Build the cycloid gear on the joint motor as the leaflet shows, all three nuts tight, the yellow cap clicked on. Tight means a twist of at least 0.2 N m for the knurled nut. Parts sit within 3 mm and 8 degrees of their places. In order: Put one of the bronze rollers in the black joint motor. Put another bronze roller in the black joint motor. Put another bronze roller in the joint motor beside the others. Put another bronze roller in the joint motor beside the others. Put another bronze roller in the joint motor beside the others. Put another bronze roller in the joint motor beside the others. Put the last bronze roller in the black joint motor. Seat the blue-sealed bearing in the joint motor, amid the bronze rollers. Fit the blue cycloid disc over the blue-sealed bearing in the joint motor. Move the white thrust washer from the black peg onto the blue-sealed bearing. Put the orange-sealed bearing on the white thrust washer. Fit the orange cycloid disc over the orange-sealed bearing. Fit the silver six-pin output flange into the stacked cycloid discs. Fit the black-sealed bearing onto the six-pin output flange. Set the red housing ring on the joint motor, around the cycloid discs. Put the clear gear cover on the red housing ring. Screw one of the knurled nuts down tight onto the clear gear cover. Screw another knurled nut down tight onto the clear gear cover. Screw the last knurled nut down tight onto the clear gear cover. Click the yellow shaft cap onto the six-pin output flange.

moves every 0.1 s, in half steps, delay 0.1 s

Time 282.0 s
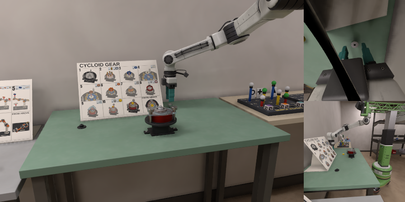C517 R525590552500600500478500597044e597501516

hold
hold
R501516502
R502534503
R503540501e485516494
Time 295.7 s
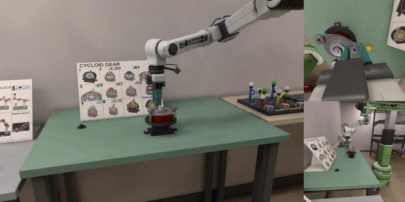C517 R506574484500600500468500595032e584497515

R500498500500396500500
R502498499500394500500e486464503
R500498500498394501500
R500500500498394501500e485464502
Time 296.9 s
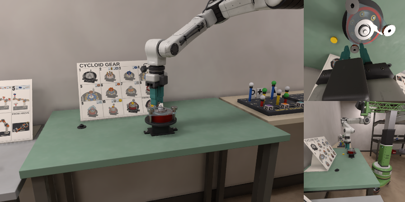C517 R506574484500600500441500419032e576477516

hold
hold
hold
hold
R500500500500542500500
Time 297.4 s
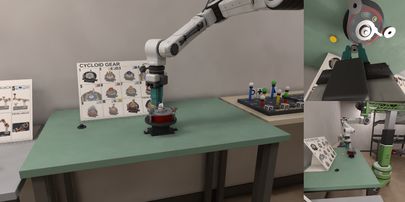C517 R506574484500600500443500418025e576477516

R500500500500586500500e510524501
R500500500500604500500
R500500500500604500500
R500500500500606500500e514528501
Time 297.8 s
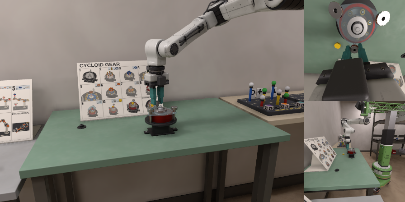C517 R506574484500600500411500454025e578481516

R500500500500606500500
R500500500500606500500
R500500500500606500500e511536496
R500500500500606500500
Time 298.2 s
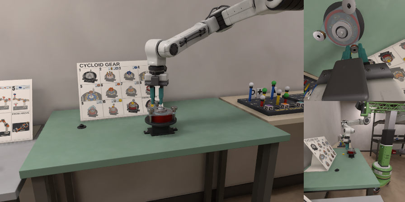C517 R506574484500600500404500528025e581488516

R500500500500604500500
R500500500500604500500e510534494
R500498500500606500500
R500498500500606500500
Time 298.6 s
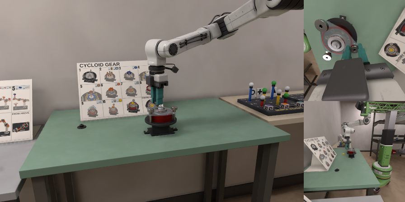C517 R506574484500600500450500587025e584495515

R500498500500606500500e510540490
R500498500500606500500
R498498501502606499500e507536489
R498498501502604499500
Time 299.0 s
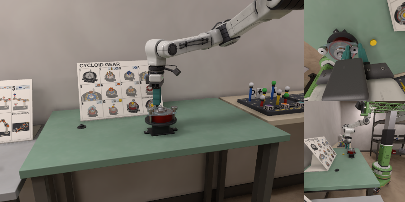C517 R506574484500600500525500597025e586504513

R498498501500604500500
R500498500501606502500e511542482
R500498500501606502500
R500498500500606500500
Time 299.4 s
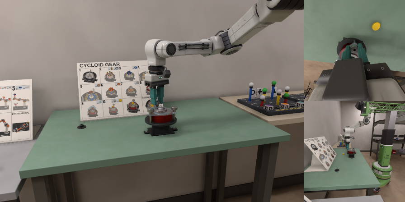C517 R506574484500600500585500552025e588513510

R500498500500606500500e505544476
R500498500501604502500
R500498500502598499510
R500498500500564500508e501526481
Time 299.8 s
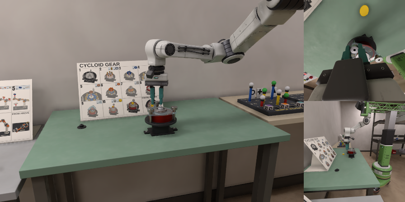C517 R506575484500600500598500479025e589522505

R500498500500520500500
R500500500500462500500
R499502498500418500500e498464524
R500500500500398500500
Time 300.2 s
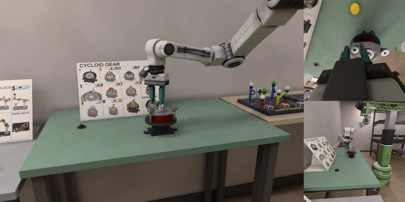C517 R506574484500600500593500462033e589524503

R502498499500394500500e495452528
R501498497500394500500
R500498500498394501500e493450525
R500500500497396499500
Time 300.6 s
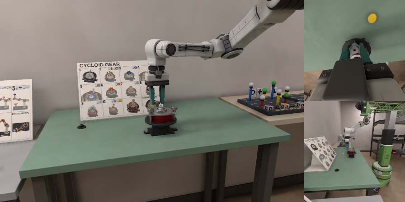C517 R506574484500600501593500536033e588515509

R500500500500396500500
R500498500500394500500e490458515
R502498499500394500500
R500498500500396500500e490452515
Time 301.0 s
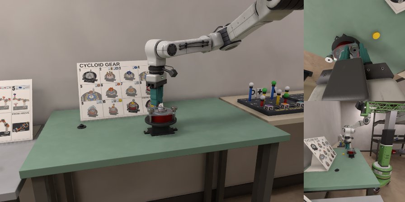C517 R506574484500600500542500591033e586505513

R500500500500396500500
R500500500500394500500
R500500500500394500500e489460509
R500498500500396500500
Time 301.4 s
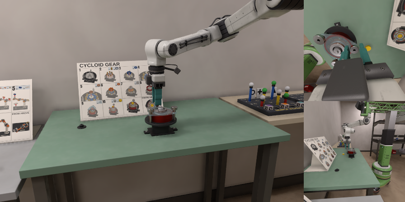C517 R506574484500600500477500597033e584497515

R500498500499396498500
R502498499499394498500e486466503
R500498500500394500500
R500500500500394500500e488466502
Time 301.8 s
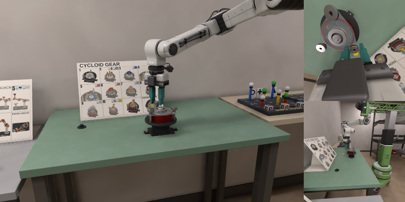C517 R506574484501600500411500546033e581489516

R499500498500394500500
R500498500500396500500e487466501
R502498499498396501500
R500500500498394501500e486466499
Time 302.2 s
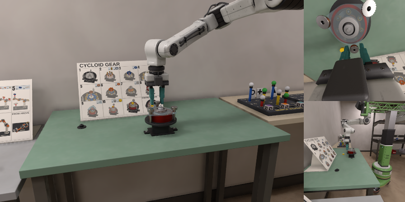C517 R506574484500600500404500471033e578482516

R500500500500402500467
R500500500500436500500
R502498499500480500500
R500500500500538500500
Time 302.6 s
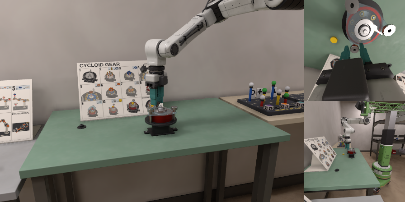C517 R506575484500600500441500419033e576477516

R500500500500582500500e510524501
R500500500500602500500
R500500500500606500500e514530501
R500500500500606500500
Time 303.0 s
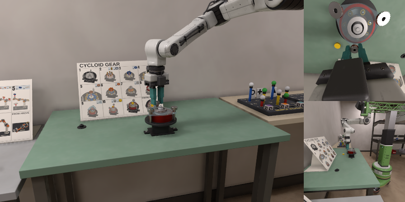C517 R506574484500600500411500454025e578480516

R500500500500606500500e513532499
R500500500500606500500
R500500500500606500500e512532498
R500500500500604500500
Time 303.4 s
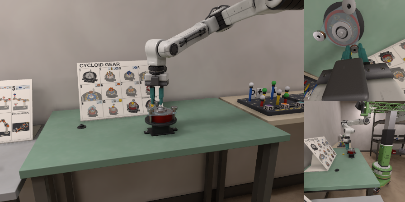C517 R506574484500600500404500529025e581487516

R500500500500604500500
R500500500500606500500e510536494
R500500500500606500500
R500500500500606500500
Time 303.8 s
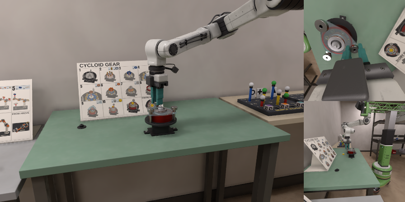C517 R506575484500600500451500587025e584495515

R500500500500606500500e510538490
R500500500500606500500
R500500500500604500500
R500500500500604500500e508540486
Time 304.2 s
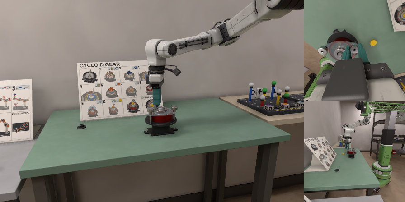C517 R506575484500600500525500597025e586503513

R500500500500606500500
R500500500500606500500
R500500500500606500500e507544480
R500500500500606500500
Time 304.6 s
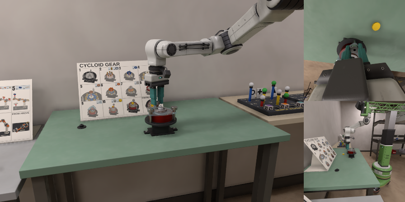C517 R506575484500600500580500560025e588513510

R500500500502606499500
R500498500502604499500e503544473
R500498500500598500500
R500498500500562500500
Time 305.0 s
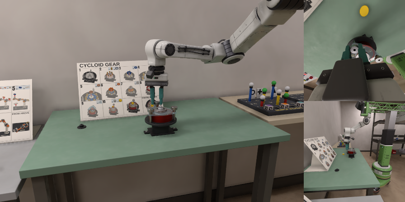C517 R506575484500600500598500479025e589522505

R500498500500524500500
hold
hold
R500498500500500500510
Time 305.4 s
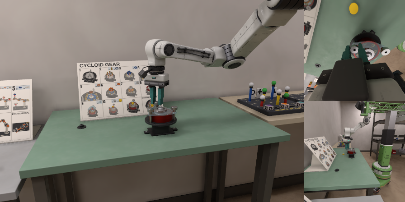C517 R506575484500600500588500452025e590526502

R500498500500494500507
R500498500500460500500e498476517
R500498500500420500500
R500498500500398500500e497450531
R501500497500394500500
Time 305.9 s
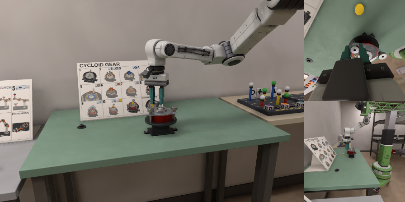C517 R506574484500600500598500479032e589522505

R502500499500394500500e493452525
R500500500500394500500
R500498500499396498500e491454521
R500500500499396498500
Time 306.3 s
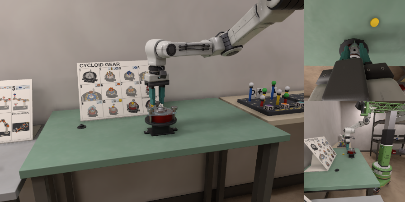C517 R506575484500600501585500553032e588512510

R500500500498394501500e491454517
R500498500498394501500
R500498500500396500500
R500500500500396500500e487462510
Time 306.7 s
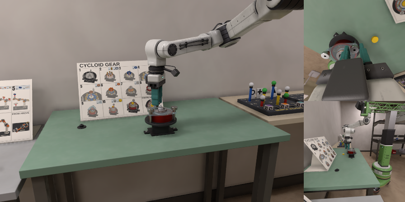C517 R506575484500600500524500597032e586502514

R502500499500394500500
R500498500500394500500e486460508
R500498500500394500500
R500498500500396500500e485458506
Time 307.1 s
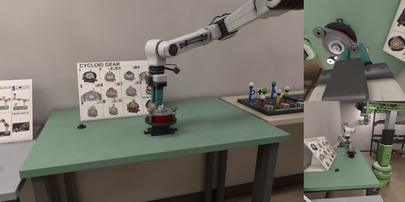C517 R506575484500600500450500587032e583495515

R502500499500396500500
R500498500500394500500
R500498500500394500500e485464502
R500498500500394500500
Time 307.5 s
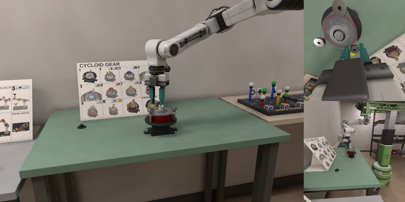C517 R506575484500600500404500528032e581487516

R500500500500396500500
R500500500500396500500
R500500500500394500500e483466498
R500498500500400500468
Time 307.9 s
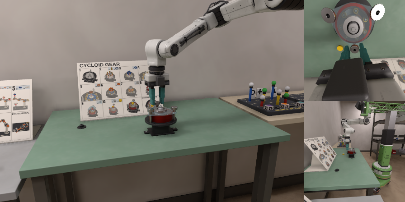C517 R506575484500600500411500454032e578481516

R502498499500436500500
R502500499500482500500
R500500500500538500500
R500500500500582500500e510522501
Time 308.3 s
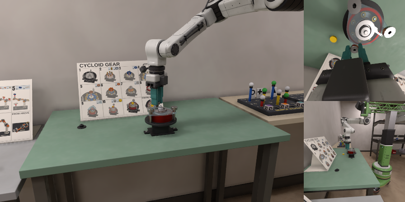C517 R506575484500600500442500419025e576476516

R500500500500602500500
R500500500500606500500
R500500500500606500500e514530501
R500500500500606500500
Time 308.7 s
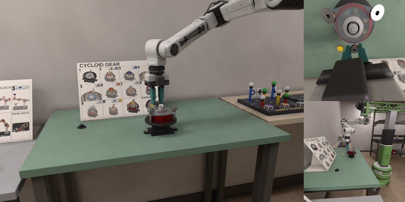C517 R506575484500600500404500472024e578482516

R500500500500604500500
R500500500500604500500e515532498
R500500500500606500500
R500500500500606500500
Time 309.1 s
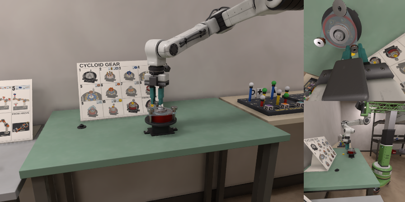C517 R506575484500600500411500546024e581489516

R500500500500606500500e513536495
R500500500500606500500
R500500500500606500500
R500500500500606500500e511536491
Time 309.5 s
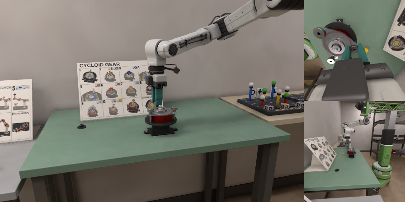C517 R506575484500600500468500595024e584496515

R500500500500604500500
R500500500500604500500
R500500500500606500500e510542485
R500500500500606500500
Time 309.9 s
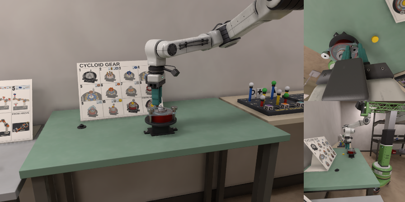C517 R506575484500600500543500590024e586505513

R500500500502606499500
R500500500502606499500e507544480
R500500500500606500500
R500500500501604502500e508544477
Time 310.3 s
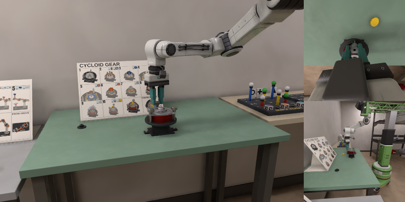C517 R506575484500600500594500535024e588514509

R500500500503604501500
R500500500500598500510e503542473
R500500500500564500508
R500500500500520500500
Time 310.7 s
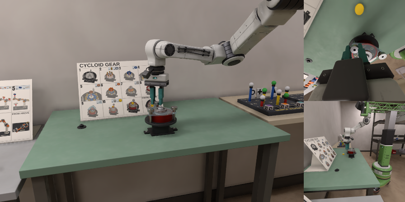C517 R506575484500600500592500462024e589524503

R500500500500464500500
R500500500500418500500e496462525
R499498498500398500500
R499498498500394500500e495450528
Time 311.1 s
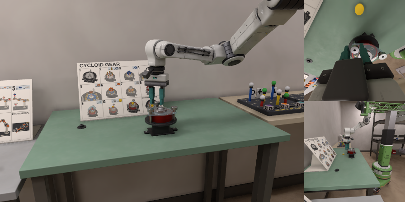C517 R506575484500600500598500479032e589521505

R501500497498394501500
R500500500500394500500e492452523
R500498500500394500500
R500498500500396500500
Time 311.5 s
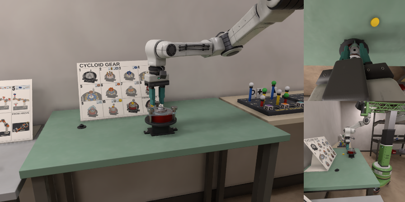C517 R506575484500600500585500553032e588512510

R502500499499396498500e491456517
R500500500499394498500
R500498500500394500500e489456513
R500498500498396501500
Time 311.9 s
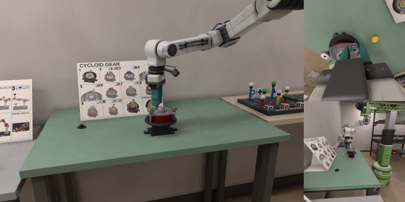C517 R506575484500600500524500597032e585503513

R500498500500396500500e487458510
R501500502500394500500
R500498500500394500500
R500498500500394500500e487462505
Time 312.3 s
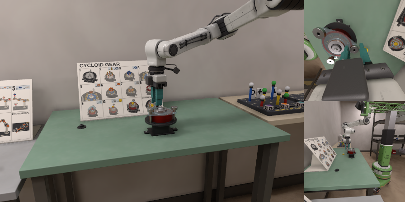C517 R506575484500600500450500587032e583494516

R499498498500394500500
R502500499500396500500
R502500499500396500500e485464502
R500500500500394500500
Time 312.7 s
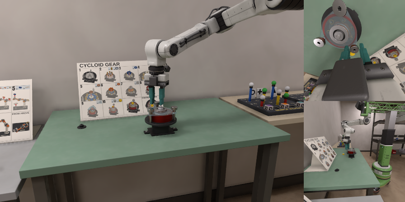C517 R506575484500600500404500528032e581487516

R498498501500394500500
R501498502499396498500e486468499
R500498500500396500500
R500500500500402500467
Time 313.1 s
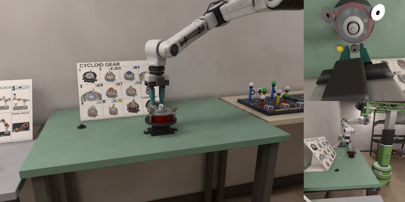C517 R506575484500600500411500453032e577480516

R502500499500436500500e490480499
R500500500500474500500
hold
hold
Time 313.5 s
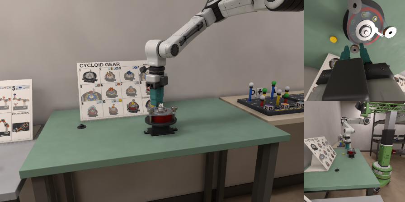C517 R506575484500600500443500418032e575476516

R500498500500500500500
hold
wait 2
R500498500500542500500
R500498500500586500500
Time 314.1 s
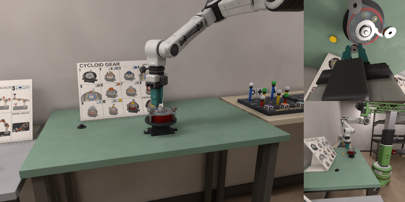C517 R506575484500600500443500418025e575476516

R500498500500604500500e513526502
R500498500500604500500
R500498500500606500500
R500498500500606500500e514528501
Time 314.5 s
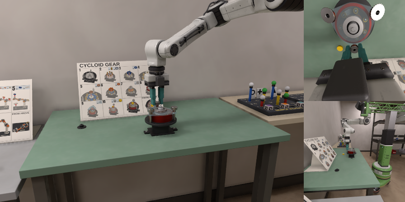C517 R506575484500600500404500471025e578481516

R500498500500606500500
R500498500500606500500
R500498500500606500500e512532498
R499498498500604500500
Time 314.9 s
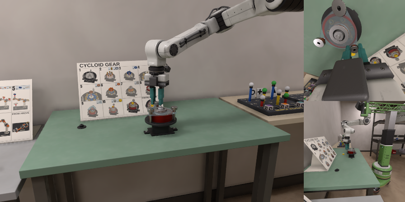C517 R506575484500600500411500546025e581489516

R499498498500604500500
R500498500500606500500e510534494
R500498500500606500500
R498498501500606500500
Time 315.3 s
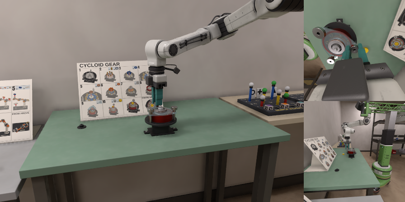C517 R506575484500600500468500595025e584496516

R498498501500606500500e510540490
R498498501501606502500
R498498501503604501500e507536489
R498498501502604499500
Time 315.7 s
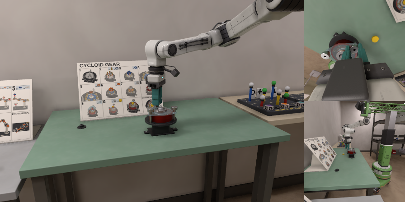C517 R506575484500600500543500590025e586504513

R498498501500606500500e510540485
R498498501501606502500
R500498500501606502500e510544481
R500498500501606502500
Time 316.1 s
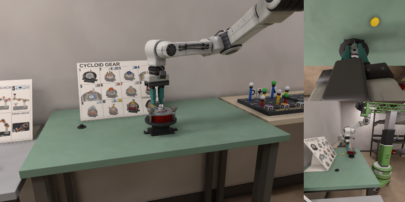C517 R506575484500600500594500535025e588513510

R500498500500606500500e505544476
R500498500500598500510
R500498500500564500508
R500498500500520500500
